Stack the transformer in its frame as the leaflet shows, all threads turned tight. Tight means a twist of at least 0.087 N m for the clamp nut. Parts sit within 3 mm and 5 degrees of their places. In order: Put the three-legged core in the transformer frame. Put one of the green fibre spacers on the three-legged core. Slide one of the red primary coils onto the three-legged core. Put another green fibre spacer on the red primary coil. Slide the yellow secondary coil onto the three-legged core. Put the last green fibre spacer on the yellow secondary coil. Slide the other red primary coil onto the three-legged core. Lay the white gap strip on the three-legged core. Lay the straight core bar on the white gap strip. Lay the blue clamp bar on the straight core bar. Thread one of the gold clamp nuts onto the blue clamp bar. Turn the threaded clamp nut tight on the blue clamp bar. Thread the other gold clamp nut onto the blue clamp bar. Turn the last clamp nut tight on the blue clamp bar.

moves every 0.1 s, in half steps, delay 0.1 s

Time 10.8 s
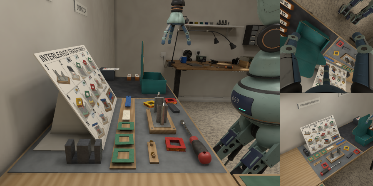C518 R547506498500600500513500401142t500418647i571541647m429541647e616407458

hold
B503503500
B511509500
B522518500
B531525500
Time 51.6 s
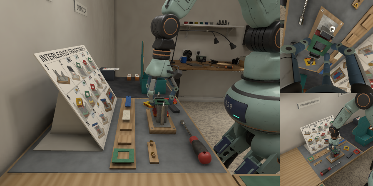C518 R516554398495600499400495495049t500446648i518513649m482512649e570423416

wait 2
R498502500
R498506500
R500510500
R500512500
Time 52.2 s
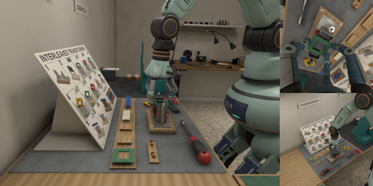C518 R516556397495600499400495495049t500446648i518513649m482512649e570424416

R500516500
R500522500
R500526500
R500528500
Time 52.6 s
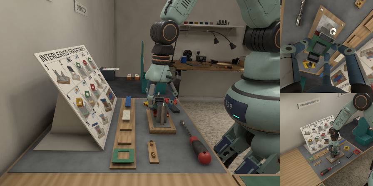C518 R516560397495600499400495495049t500446648i518513649m482512649e567426415

R500518500
hold
hold
Rt500490499i504502500m496502500
Ri503502500m497502500
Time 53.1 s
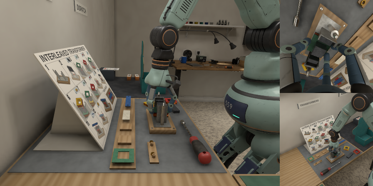C518 R516562397495600499400495495051t500444648i519513649m482512649e566428414

Rt500489498i503502499
Rt500492499i504502500m497502500
Rt500496500i504501499m497501499
Rm496501499
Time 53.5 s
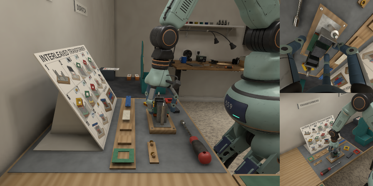C518 R516562397495600499400495495064t500432646i522515648m478514649e566428414

Rt500498500i503500499
Ri502500499m497501499
Rt500498500m497501499
Rm498501499
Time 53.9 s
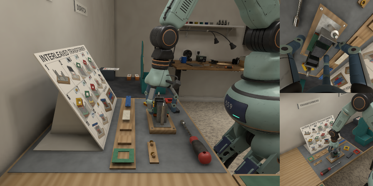C518 R516562397495600499400495495070t500430646i525515647m475515648e566428414

Rm499500499
hold
R500498502
R499482514500494500500t500501500
R496468532500488500500
R492470558500480500500
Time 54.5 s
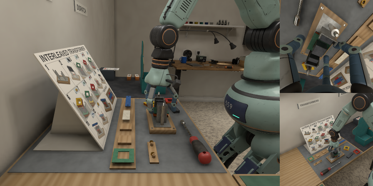C518 R516560400495600499400495492071t500430646i526515647m474515647e568425417

R491484578500472500500
R489498588502468500500
R489510588502468500500
R490520584500466498500
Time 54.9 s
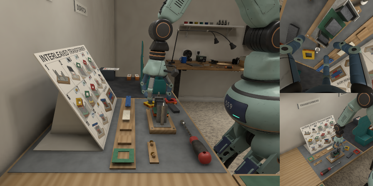C518 R514557414494600498403494475071t500430646i526515647m474515647e568424423

R490526582500466498500
R491532572502470500500
R494536558502474500500
R495532536502482500500
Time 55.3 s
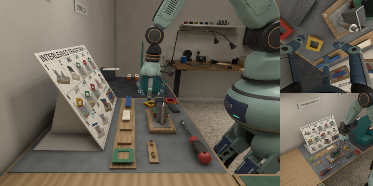C518 R511564433496600497414495450071t500430646i526515647m474515647e562429433

R498524518500490500500
R500518508
R500510502
hold
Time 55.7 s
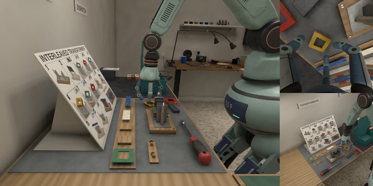C518 R511568437496600497417495444071t500430646i526515647m474515647e559431434

R500502498
R500502500
hold
hold
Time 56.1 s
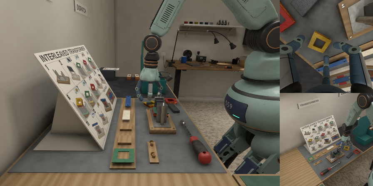C518 R511569437496600497417495444071t500430646i526515647m474515647e559432434

hold
R498508500
R498516500
R498520500
R500518500
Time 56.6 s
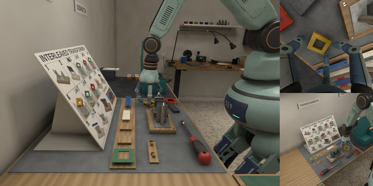C518 R511572437496600497417495444071t500430646i526515647m474515647e557434434

R500512500
hold
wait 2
Rt500511501i497498501m504498501
hold
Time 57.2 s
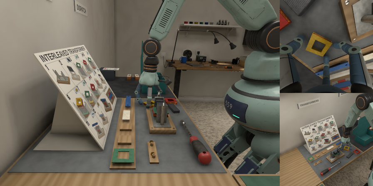C518 R511573437496600497417495444071t500430646i526515647m474515647e556435435

Rt500510501i497498501
Rt500507499i497498501m504498501
Rt500505499i496498501m504498501
Rt500506499i496497500m504498500
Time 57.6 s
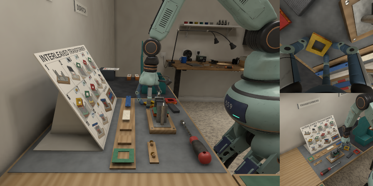C518 R511573437496600497417495444056t500443647i522513648m478513648e556435435

Rt500507498i495497499m505497499
Rt500508499i494496499m505496499
hold
Rt500507501i496495499m503496500
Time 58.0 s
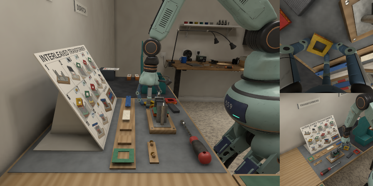C518 R511573437496600497417495444051t500446646i519512649m481513649e556435435

Rt500507502i498496499
Rt500506502m501496499
R500498500
R500482500
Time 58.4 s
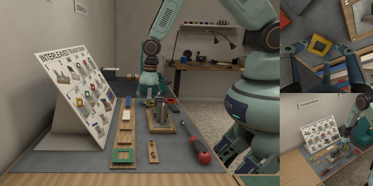C518 R511573437496600497417495444050t500446647i519512649m481512650e556435434

R500460498
R502436492500510500500
R505418481500520502500
R507412463500526502500
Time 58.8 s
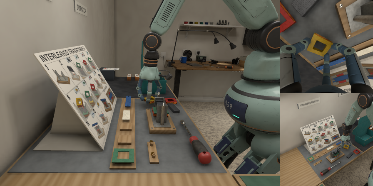C518 R511565436496600497415495447051t500446648i519512649m481512649e561430434

R509418445500530500500
R510432426500530500500
R511448412498530500500
R514468402498532500500
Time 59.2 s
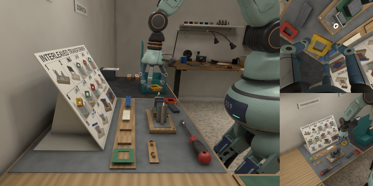C518 R513546422494600498405493469051t500446648i519512649m481512649e576418426

R514488400498532500500
R512514408500528502500
R510532424500524502500
R507536456498518500500
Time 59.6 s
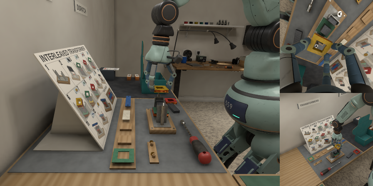C518 R515545404493600499401493488051t500446648i519512649m481512649e577418420

R502532482498512500500
R499522498
R500514500
hold
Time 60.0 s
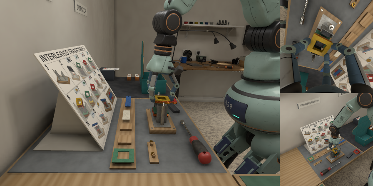C518 R516552398493600500400493498051t500446648i519512649m481512649e572422417

hold
hold
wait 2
R500502500500500498500
R498504500
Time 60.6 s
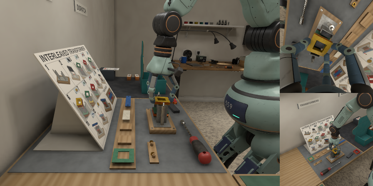C518 R516552398493600500400493497051t500446648i519512649m481512649e572422416

R496504499501498496500
R496502499501498496500
R498506500
R500512500
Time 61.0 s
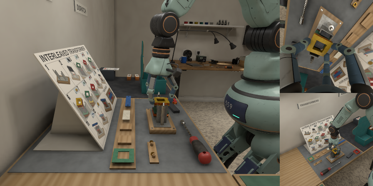C518 R516553398495600500400495497051t500446648i519512649m481512649e571423416

R502518500
R500520500
R500526500
R500528500
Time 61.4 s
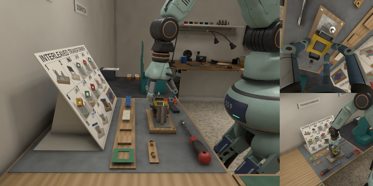C518 R516557398495600500400495497051t500446648i519512649m481512649e569425415

R500518500
hold
hold
Rt500490499i505503500m495503500
Rt500488498i504502499m496502499
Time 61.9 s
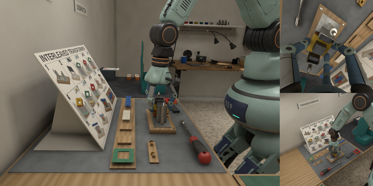C518 R516560398495600500400495497051t500446648i519512649m481512649e567427415

Rt500488498
Rt500491498i504502499m496502499
Rt500496500i504501499
Rm497501499
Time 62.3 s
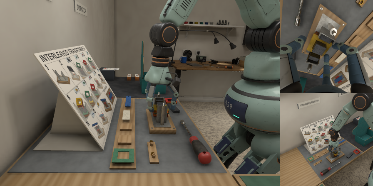C518 R516560398495600500400495497067t500431646i523515648m476515648e567427415

Rt500500501i502500499
Rt500499501
Rm500500499
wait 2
Rt500501500
R500496500
R499472496
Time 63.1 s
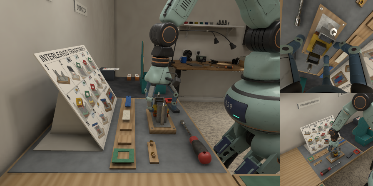C518 R516560398495600500400495497071t500430647i526515647m474515646e567427415

R493444488
R480432464
R466438438
R454456419
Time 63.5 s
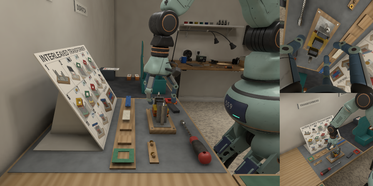C518 R514550394495600500400495497070t500430647i526515647m474515646e571423415

R448476409
R447494405
R449508407t500499500
R449520407498500500500
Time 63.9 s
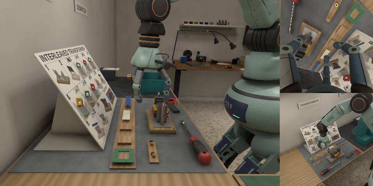C518 R502544372496600500400496497071t500430647i526515647m474515646e565431404

R449530407
R451544414
R454554419
R461564433
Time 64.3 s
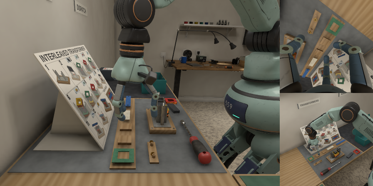C518 R491552353497600500400497497071t500429647i526515647m474515646e556450392

R471568450
R482560471
R491544487
R497528497
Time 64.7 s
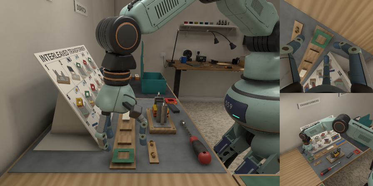C518 R486565343496600500400496497071t500429647i526515647m474515646e552464387

R500514500
R500506500
hold
hold
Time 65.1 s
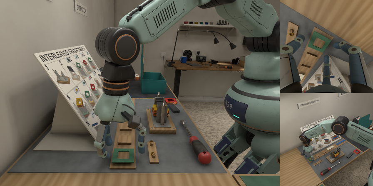C518 R485568343496600500400496497071t500429647i526515647m474515646e552465387

R500500500
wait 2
R502508500
R502516499
R500520498
R500518500
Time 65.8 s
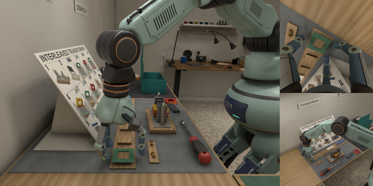C518 R486570343496600500400496497071t500429647i526515647m474515646e552465386

hold
R500504500
hold
hold
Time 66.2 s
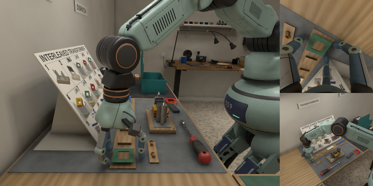C518 R486572343496600500400496497071t500429647i526515647m474515646e551467386

Rt500509501i497498501m503498501
hold
Rt500508501i497498501
Rt500506500i497498501m503498501
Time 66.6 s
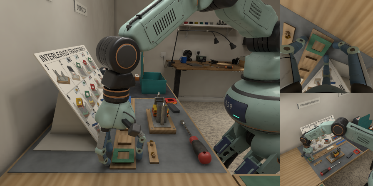C518 R486572343496600500400496497063t500437648i524514648m476514647e551467386

Rt500505500i497498501m503498501
Rt500504499i496498500m503498501
Rt500504499i495497499m504498500
Rt500504499i495497499m505497500
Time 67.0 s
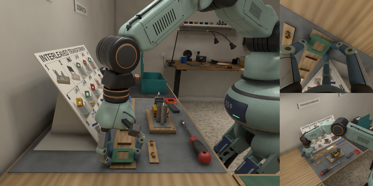C518 R486572343496600500400496497053t500443647i520512649m480512649e551467386

Rt500505499i495497499m505497499
Rt500506499i495496499m505496499
Rt500507499i497496499m504496498
Rt500508500
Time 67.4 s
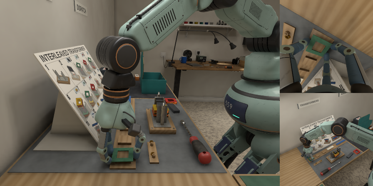C518 R486572343496600500400496497048t500445646i517511649m483511649e551467386

R500496500t500509500i498497499m502496499
R500482502i499497499
R503466505
R512448517
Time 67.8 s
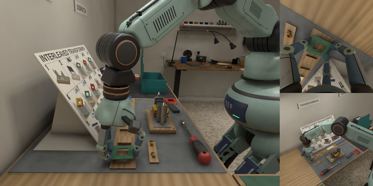C518 R486568343496600499400496497049t500446646i518512649m483511649e552464387

R521436534
R530438555502500500500
R537444569
R541452576502500500500
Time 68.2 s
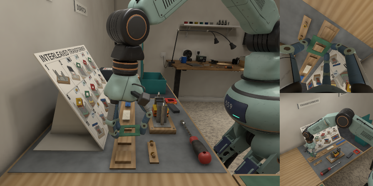C518 R492555354495600500400495497049t500446646i518512649m483511649e557447394

R545458579
R546464581502498500500
R548470584
R548478584500500500500
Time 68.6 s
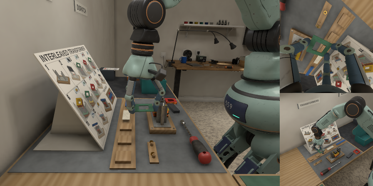C518 R502547372494600500400494496049t500446646i518512649m483511649e566431405

R547484586500500500500
R547494586502500500500
R548504584502500500500
R541522570502500500500
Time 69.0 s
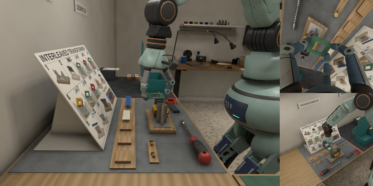C518 R511545388493600500400493496049t500446646i518512649m483511649e572423412

R529536550502500500500
R514536526
R504530509
R500520502
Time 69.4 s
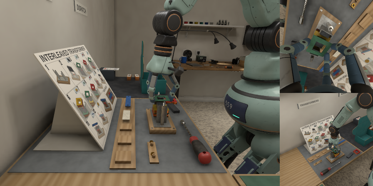C518 R516553397492600501400492496049t500446646i518512649m483511649e572422416

R500514500
hold
hold
hold
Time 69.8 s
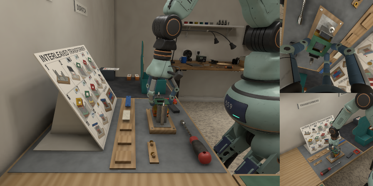C518 R516555397492600501400492496049t500446646i518512649m483511649e571423415

R500500500
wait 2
R500504500
R500508500
R500512500
R500514500
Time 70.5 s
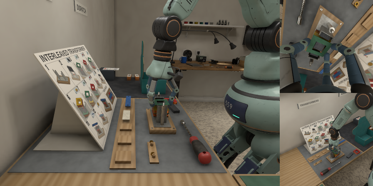C518 R516556397492600501400492496049t500446646i518512649m483511649e570424415

R500518500
R500520500
hold
R500504500
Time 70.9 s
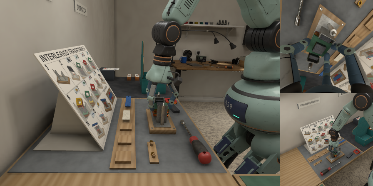C518 R516559397492600501400492496048t500446646i518512649m483511649e568426414

hold
hold
Rt500492500i504502500m497502500
Rt500490499i503502499
Rt500490499
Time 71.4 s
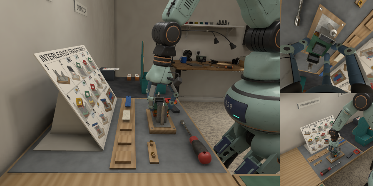C518 R516560397492600501400492496055t500440646i520513649m481513649e568426414

R500500500t500493499i504503500m496502499
Rt500497500i504502500
Rt500499501i504501499m496501499
Ri504500499m496501499
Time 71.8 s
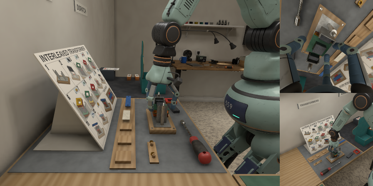C518 R516560397492600501400492496065t500434646i524515648m478514648e568426414

Rt500499501i502500499
Rt500498500
Rt500498500m498500499
Rt500498500
Ri501500500
R500496500t500498500
